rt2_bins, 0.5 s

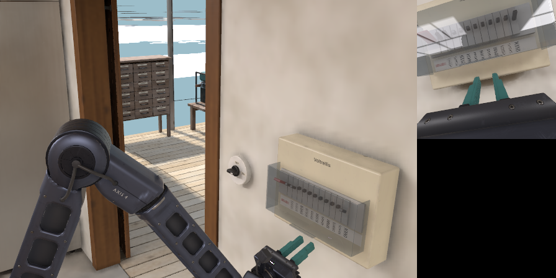R 825 -301 1252, 94 0 34, 0 -100 0, 27. Camera 71 -970 1841, 54 79 -30, 83 -56 1

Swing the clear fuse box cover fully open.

0 138 128 152 128 128 128 192
